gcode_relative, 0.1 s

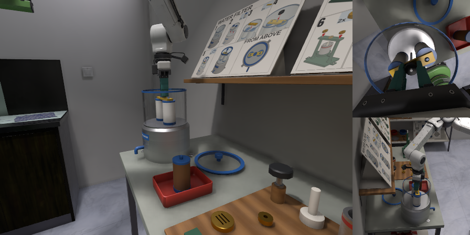R 863 4 265, 0 0 -100, -38 -92 0, 28. Camera 522 -630 321, 52 83 -22, 84 -53 -3

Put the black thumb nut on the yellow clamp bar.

G91 G1 X0.1 Y-0.4 Z-0.3 A0.0 B0.0 C-11.7 S0.3
